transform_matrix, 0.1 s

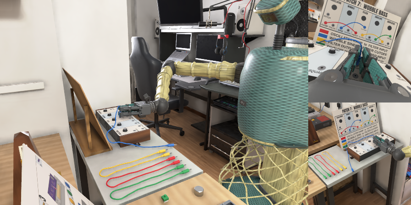R 844 -27 84, 94 35 6, 35 -94 2, 10. Base. Camera 846 1029 471, -15 -94 -31, -99 16 -1
matrix: -0.059 0.348 0.936 0.844 -0.005 -0.937 0.348 -0.027 0.998 0.016 0.057 0.084; gripper: 0.010
base: 0.000 0.000 0.000

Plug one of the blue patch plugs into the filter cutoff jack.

matrix: -0.034 0.356 0.934 0.845 -0.002 -0.934 0.357 -0.026 0.999 0.010 0.032 0.081; gripper: 0.000
